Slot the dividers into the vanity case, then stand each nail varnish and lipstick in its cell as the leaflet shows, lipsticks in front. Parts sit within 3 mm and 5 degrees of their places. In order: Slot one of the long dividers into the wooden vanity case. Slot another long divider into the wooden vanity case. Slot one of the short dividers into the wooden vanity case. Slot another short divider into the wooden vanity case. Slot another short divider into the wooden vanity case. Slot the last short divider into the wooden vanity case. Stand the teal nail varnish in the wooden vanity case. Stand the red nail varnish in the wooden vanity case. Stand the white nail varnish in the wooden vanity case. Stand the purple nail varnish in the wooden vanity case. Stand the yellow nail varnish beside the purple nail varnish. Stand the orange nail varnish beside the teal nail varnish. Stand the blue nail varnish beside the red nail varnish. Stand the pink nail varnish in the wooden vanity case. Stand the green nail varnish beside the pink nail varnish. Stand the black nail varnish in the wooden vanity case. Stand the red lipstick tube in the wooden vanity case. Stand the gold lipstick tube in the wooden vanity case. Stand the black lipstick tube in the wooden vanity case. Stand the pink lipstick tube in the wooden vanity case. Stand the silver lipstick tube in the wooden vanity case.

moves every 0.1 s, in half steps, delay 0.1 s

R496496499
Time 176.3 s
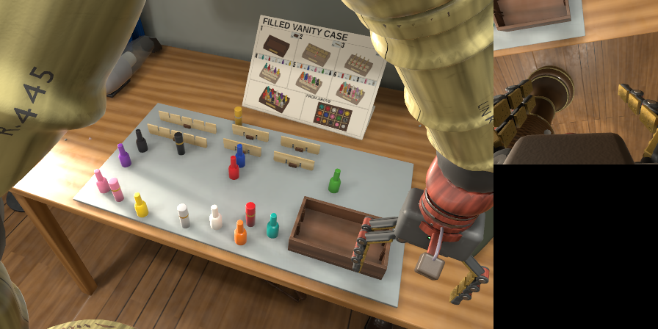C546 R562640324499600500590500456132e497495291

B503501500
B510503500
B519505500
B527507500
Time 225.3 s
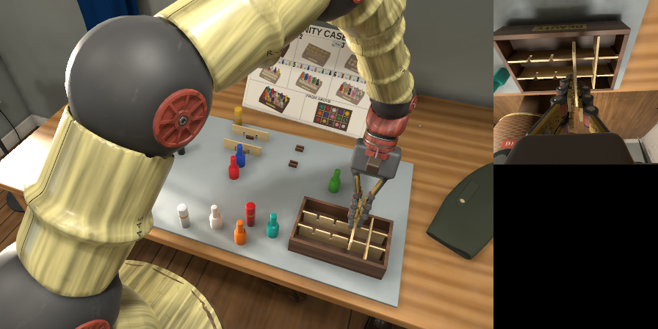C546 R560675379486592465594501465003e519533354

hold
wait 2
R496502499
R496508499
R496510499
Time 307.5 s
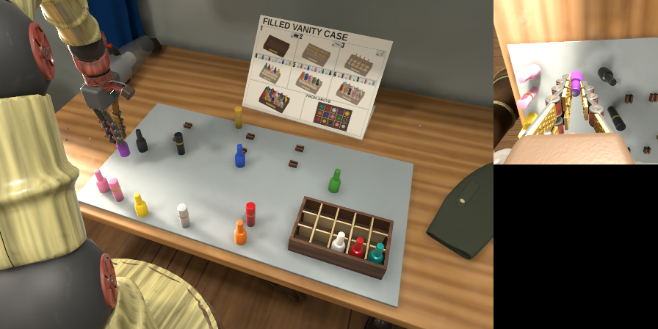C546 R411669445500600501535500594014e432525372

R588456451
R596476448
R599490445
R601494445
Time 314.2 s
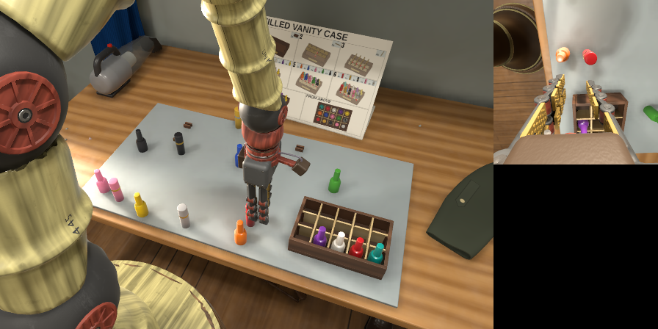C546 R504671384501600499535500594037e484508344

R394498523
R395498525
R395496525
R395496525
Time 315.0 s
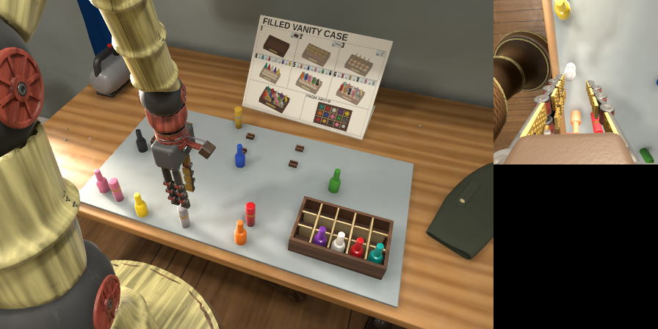C546 R460671395502600499535500594037e458507350

R396498523
R398498524
R403498522
R427500516
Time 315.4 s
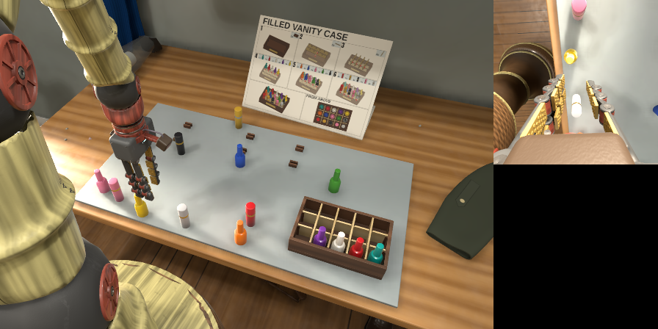C546 R440671400502600499535500594037e446509353

R455506510
R481504505
hold
R501496498501500503500
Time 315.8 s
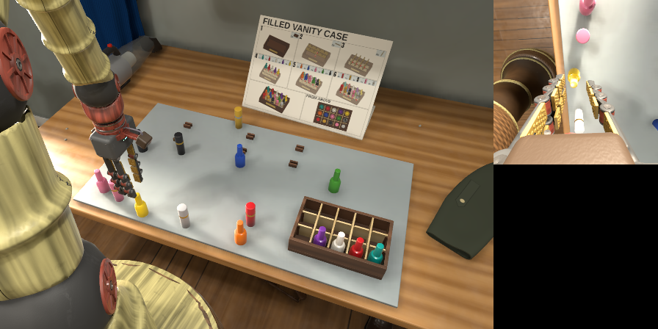C546 R429672403501600499535500594037e439511355

hold
hold
hold
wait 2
R503496497
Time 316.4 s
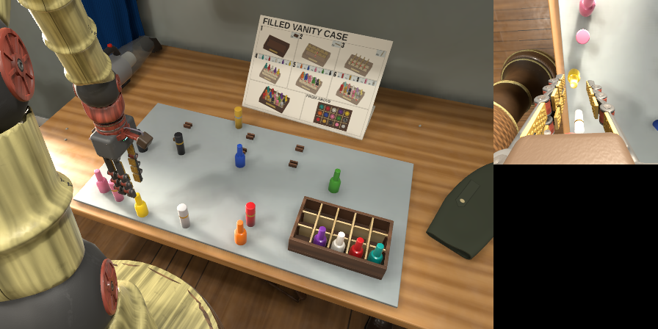C546 R429672403500600500535500594037e440511355

hold
hold
hold
R504514491
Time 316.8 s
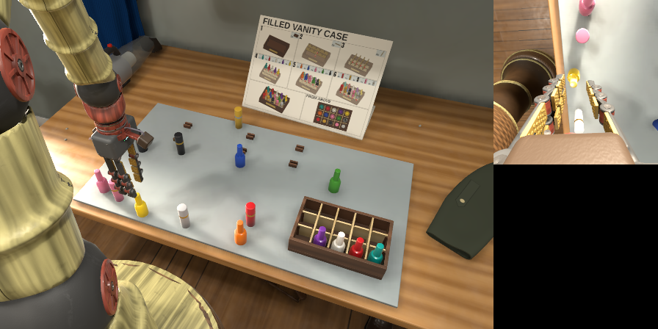C546 R429672403500600500535500594037e440511355

R505532487
R505544487
R502542494502500501464
R501532496
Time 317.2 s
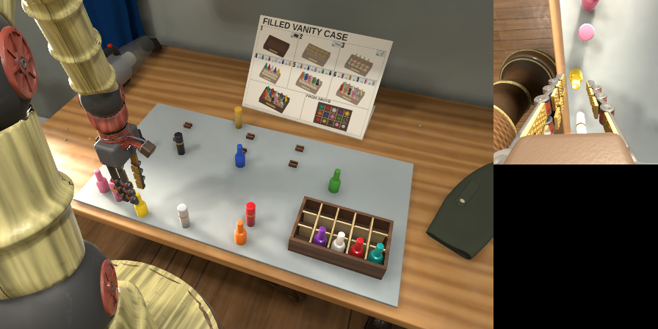C546 R430679402500600500535500594037e439515358

R501516498
R501504496500500500500
hold
hold
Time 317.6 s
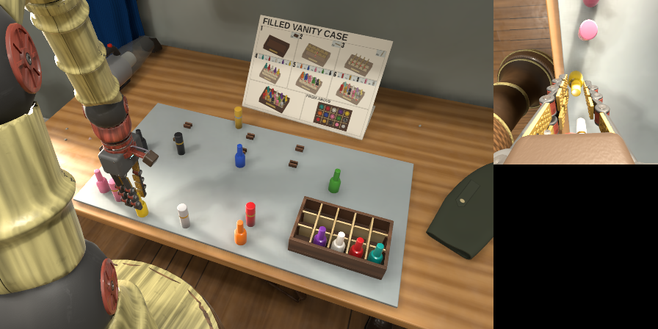C546 R430684402500600500535500594022e439518361

hold
hold
hold
R501474498
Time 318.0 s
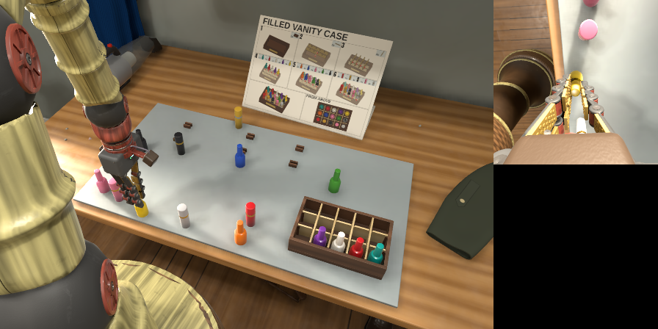C546 R430684402500600500535500594014e439518361

R503448497
R516420493
R534404490
R560408485
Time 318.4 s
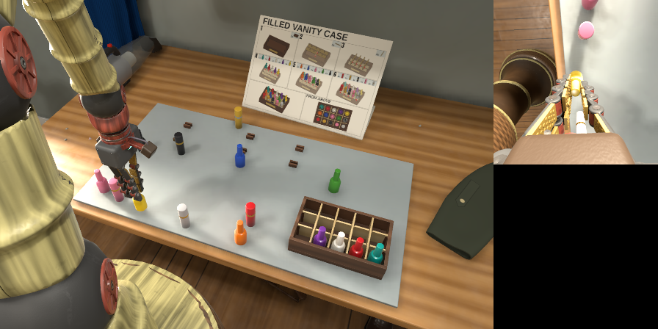C546 R431675401500600500535500594014e441511355

R583428479
R601456478
R611478475
R614492474
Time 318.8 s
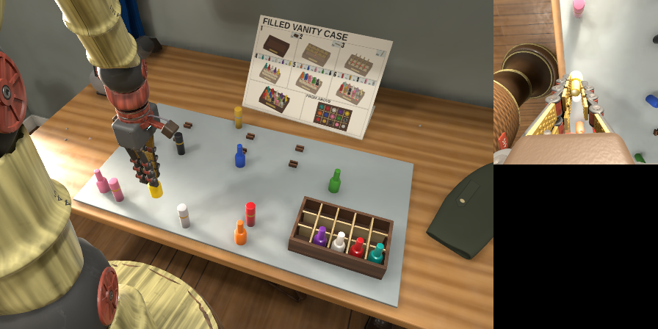C546 R447659398499600500535500594014e451501343

R614496472
R614496472
R615498470
R615498470
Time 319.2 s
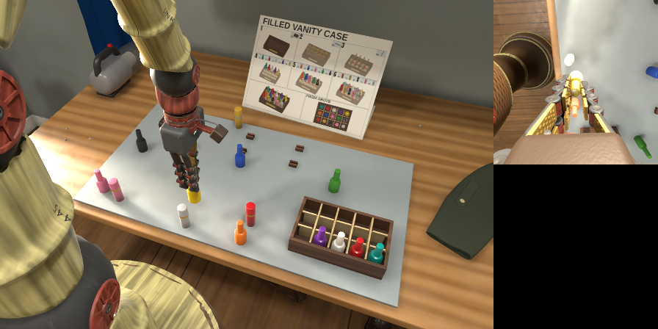C546 R471659393498600500535500594014e463499340

R615498470
R614498472
R614498472
R616498473
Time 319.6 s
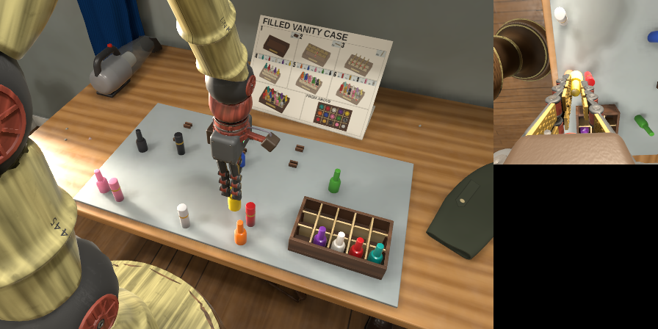C546 R495659387498600500535500594014e474500337

R615498470
R614498472
R607498474
R586498478
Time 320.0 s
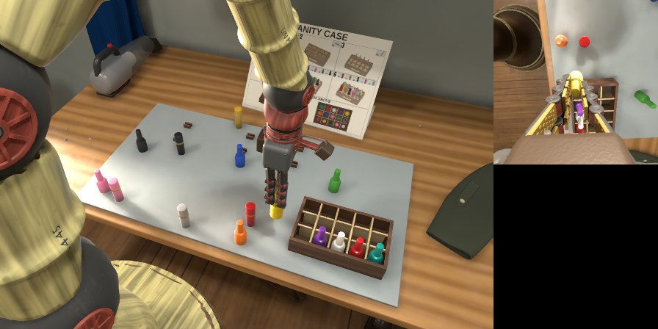C546 R515659382498600500535500594014e486502335

R558498484
R529498492
hold
R499496497499500497500
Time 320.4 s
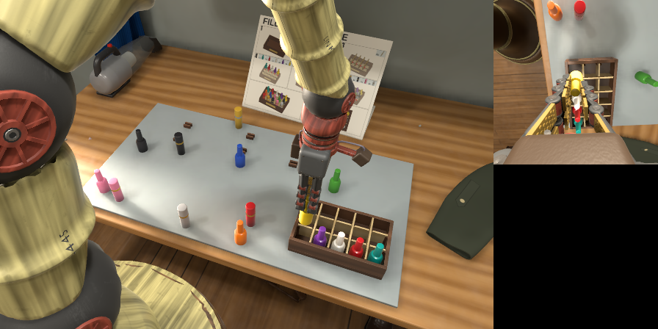C546 R532659379499600500535500594014e493503334

hold
hold
hold
hold
R498512499
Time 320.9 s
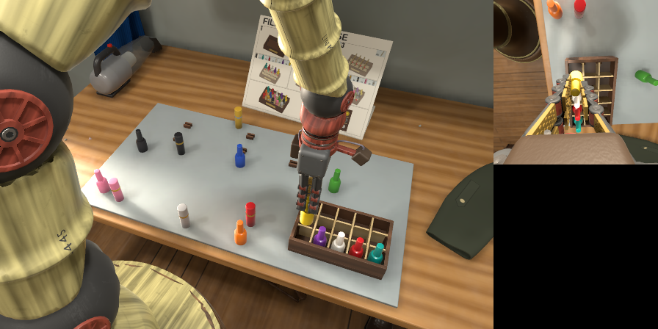C546 R532659379500600500535500594014e492503334

R498528499
R497548497
R497558497
R497566497
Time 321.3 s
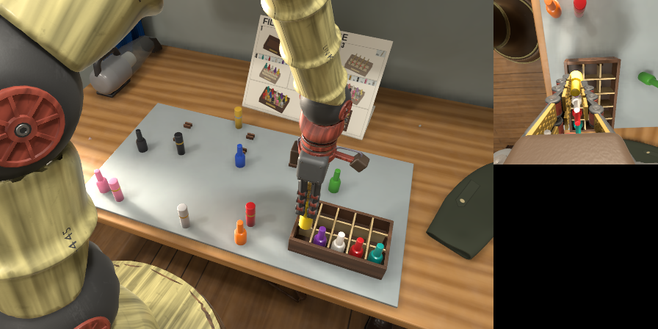C546 R532665379500600499535501594014e495507337

R499562497
R499548497
R499530497
R499516497
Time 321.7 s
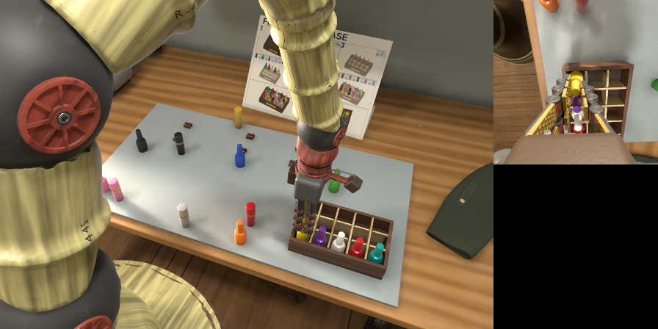C546 R532678379500600499535501594014e500516343

R499508497500500500513
hold
hold
hold
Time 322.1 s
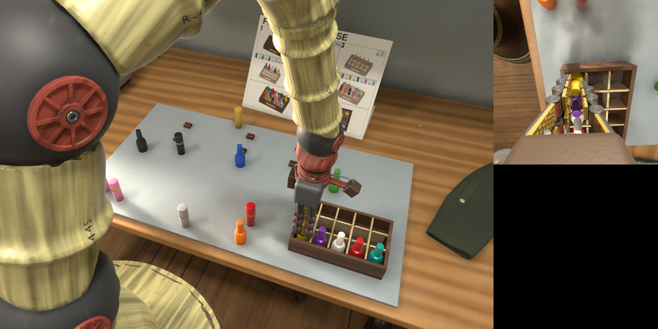C546 R532681379500600499535501594015e501518344

hold
hold
hold
hold
hold
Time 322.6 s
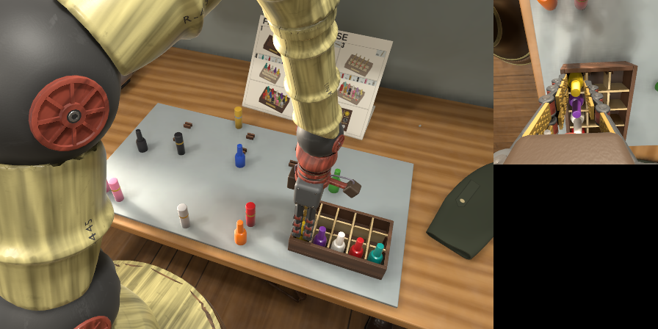C546 R532681379500600499535501594027e502518344

hold
R496496499
hold
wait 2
R499476497
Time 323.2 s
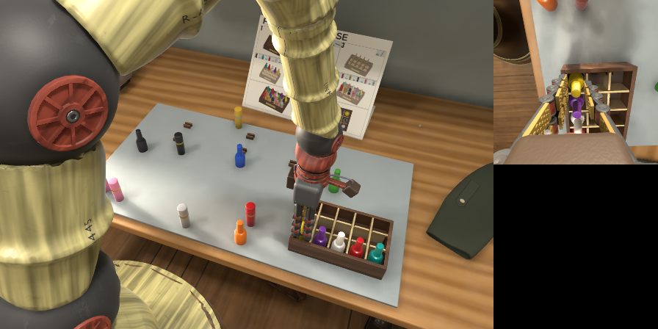C546 R531681379500600499535501594027e501518344

R496456499
R483448500503510499500
R461458500500520500509
R444474501500528500500
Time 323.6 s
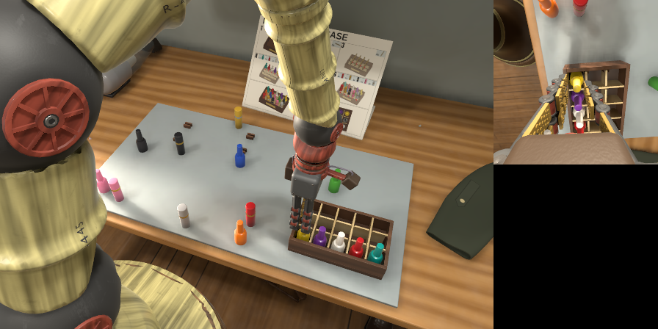C546 R529673378500600500540500592027e498512341

R435490507500534500500
R429498504499538502500
R430498503499538502500
R430498503502538501500
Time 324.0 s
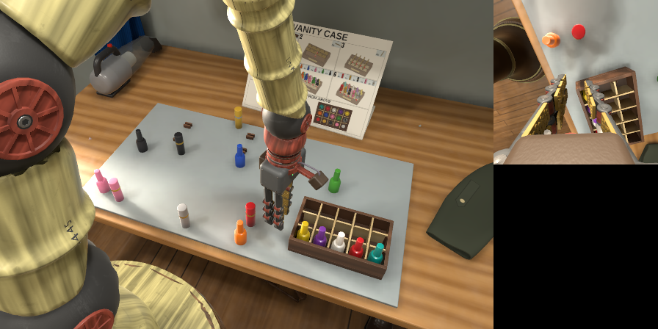C546 R515671380500600499562500579034e490509341

R431498501502538501500
R431496501501538503500
R437496503501536503500
R452502501499526502500
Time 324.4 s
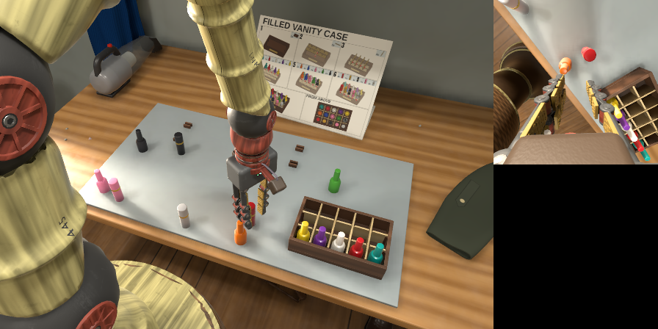C546 R500671381501600500581499558036e481507342

R470504499499516502500
R487502499501508503500
hold
hold
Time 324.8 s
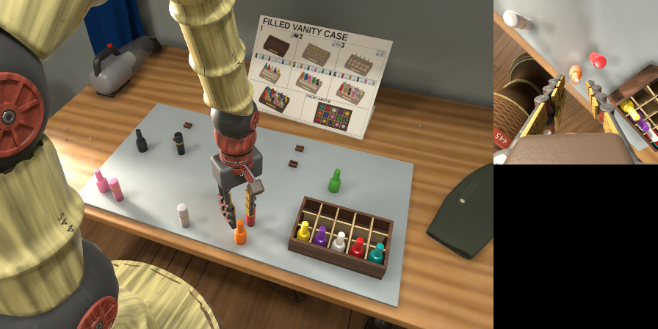C546 R495672381500600500587500549036e478507343

hold
R500514500
R497532501
R498544499
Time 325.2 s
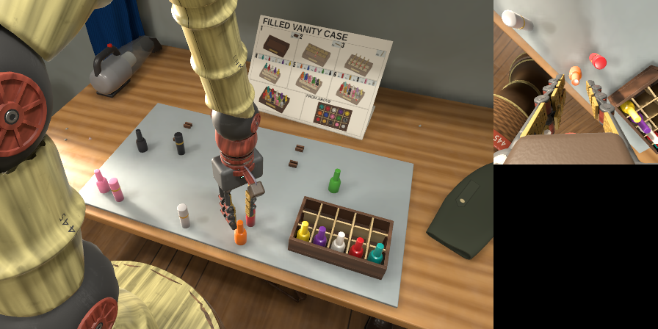C546 R495674381500600500587500549036e478508344

R499544497500500500464
R499532497
R499516497
R501504498
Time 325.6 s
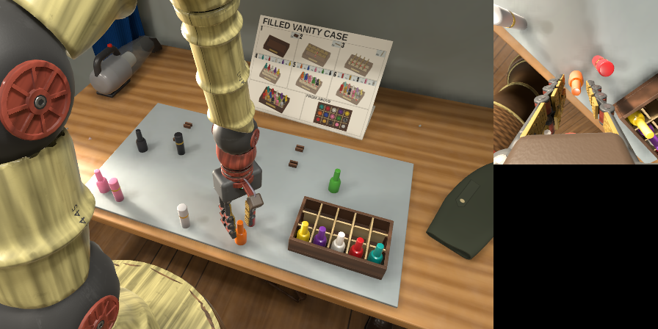C546 R494683382500600499587501549036e481514350

R501500496
hold
hold
hold
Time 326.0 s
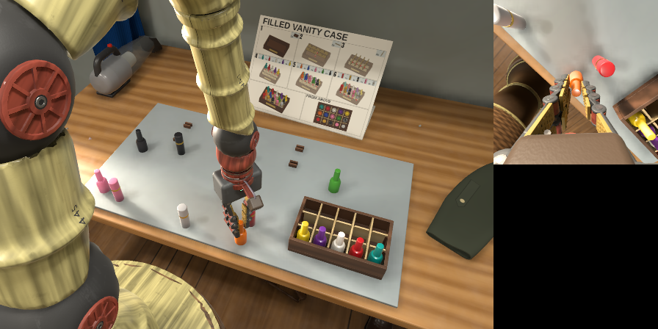C546 R494684381500600500587500549016e481515351

hold
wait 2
R501496496
hold
hold
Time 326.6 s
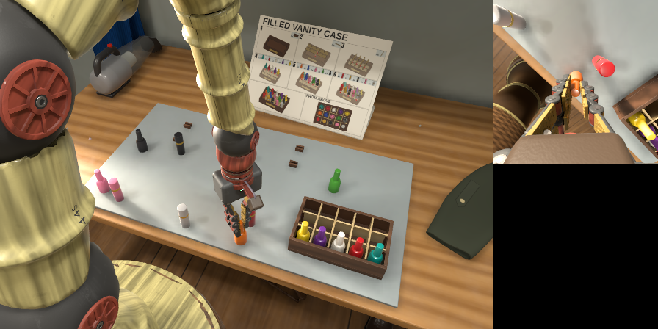C546 R494684381500600500587500549014e481515351

hold
R503478499
R505456498
R512428496
R522410494
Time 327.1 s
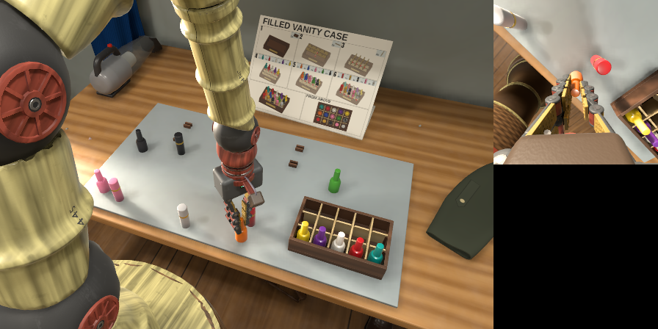C546 R495679381500600500587500549014e480512348

R542408493
R559418493500502500500
R565442493498514499500
R563464493498528499500
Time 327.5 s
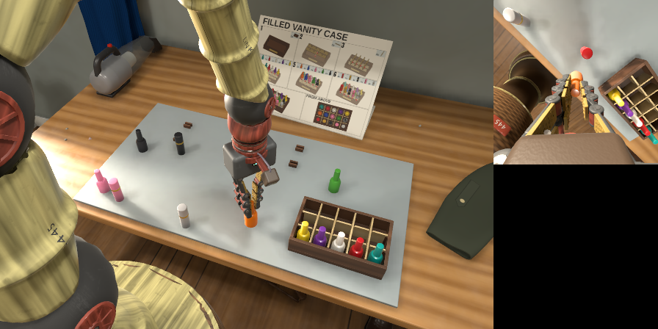C546 R502662380500600501587500549015e479501335

R568480492498534499500
R579484490500536500500
R592490489500536500500
R602494487499534497500
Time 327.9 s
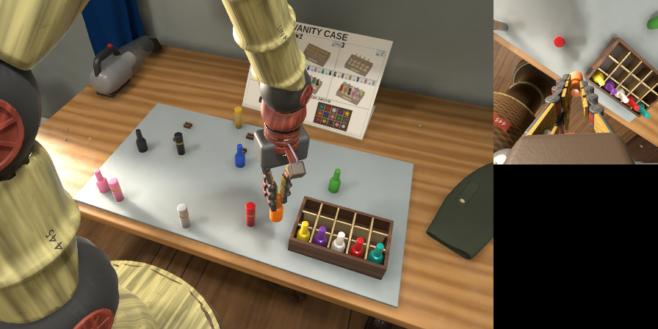C546 R517656379499600500596501528014e484500332

R604498487499532497500
R606498488501532498500
R604498487501534498500
R604496487499534497500
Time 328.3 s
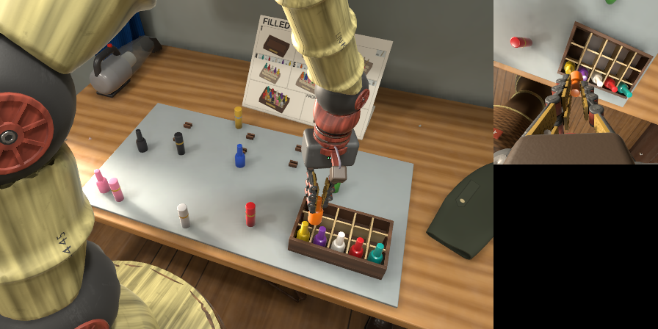C546 R539656377499600500600501503014e495503332

R603496489499532497500
R603496489499532497500
R594498490501532498500
R583500492501530498500
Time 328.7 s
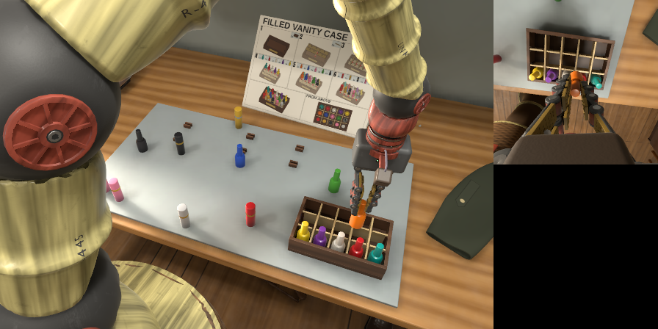C546 R562656375499600500598501479014e507508332

R554508493499518497500
R527516496499506497500
R509512499
R500502500501500498500
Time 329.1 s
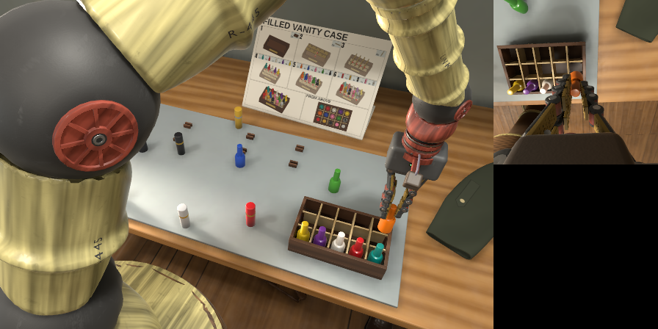C546 R575658374499600500594501465014e515514332

hold
hold
hold
hold
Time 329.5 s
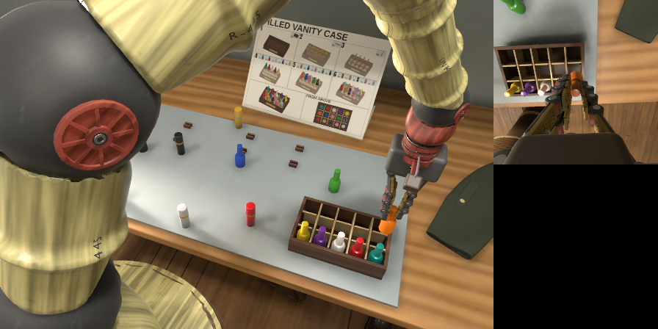C546 R575659374500600500594500465014e515514332

R496496499
R494496500
hold
hold
hold
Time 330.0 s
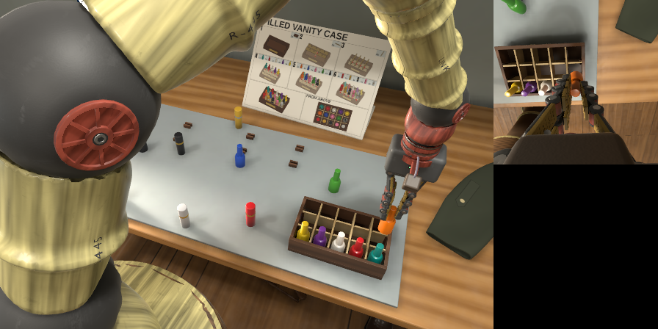C546 R575659374500600500594500465014e515514332

R497510501
R495526502
R495546502
R497558503
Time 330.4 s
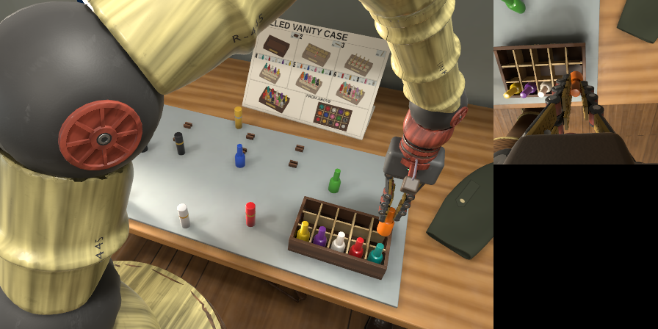C546 R575662374500600500594500465014e516516333

R496564500
R496560499
R496546499
R498528499
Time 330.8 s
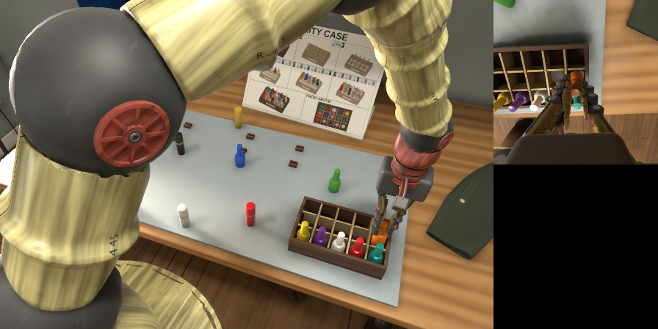C546 R574676375499600499594500465014e521524337

R496514499
R496506499500500500513
hold
hold
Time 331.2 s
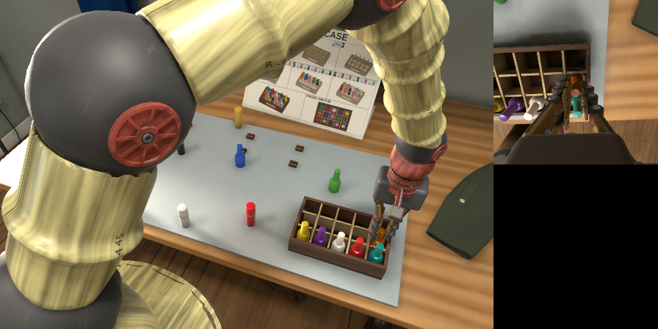C546 R574681375500600500594500465014e523527338

hold
hold
hold
hold
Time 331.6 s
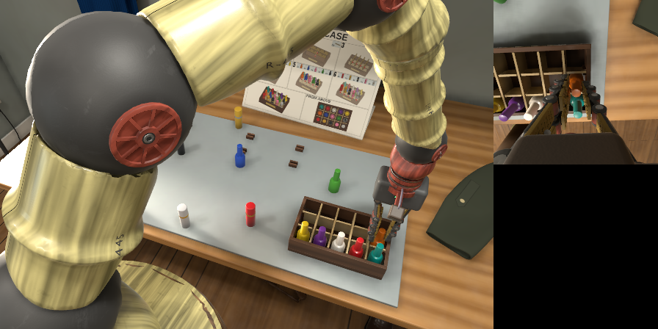C546 R574681375499600500594500465024e523528338

hold
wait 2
R498474499
R496450500
R488424508501502498500
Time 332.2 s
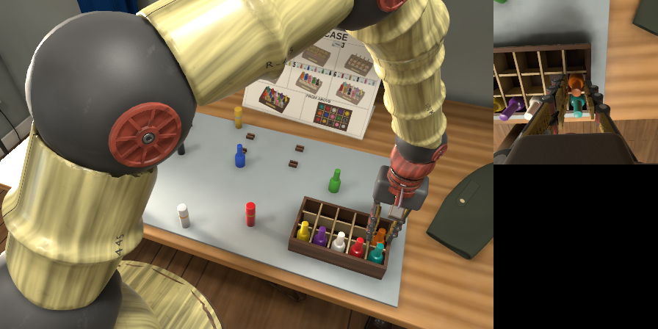C546 R574680374499600500594501465028e522527338

R474418518500504500509
R461440534500516500500
R447474546500530500500
R432496557499538502500
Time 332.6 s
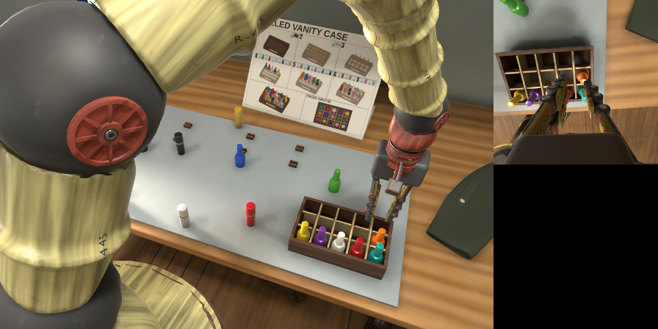C546 R570665378500600500592500460028e515517336

R425498565499540502500
R419496569502538501500
R417496568502538501500
R418496566502538501500
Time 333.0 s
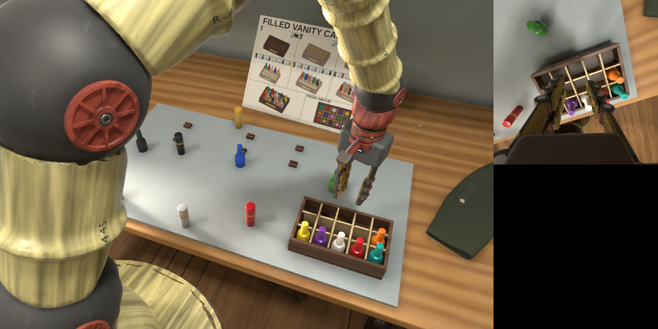C546 R557665390500600499579500439037e507516343

R420496567502538501500
R420496567502538501500
R420496567501538503500
R420498567501540503500
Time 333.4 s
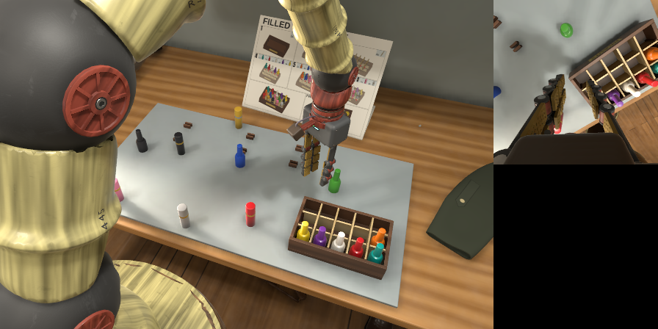C546 R538665407501600500556499417037e498516351

R422496568502540501500
R422496568502538501500
R422498566502538501500
R422498566501538503500
